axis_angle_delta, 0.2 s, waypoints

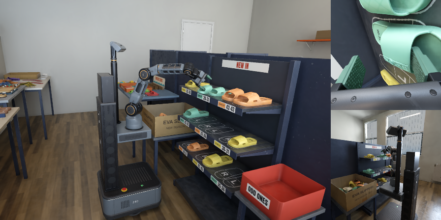R 531 -321 1135, 82 -2 -58, -58 1 -82, 83. Base. Camera -403 -1671 1375, 39 88 -27, 92 -40 3

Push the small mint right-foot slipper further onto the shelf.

position: 2.4 0.0 0.1; rotation: -0.51 -0.34 -0.79 0.2
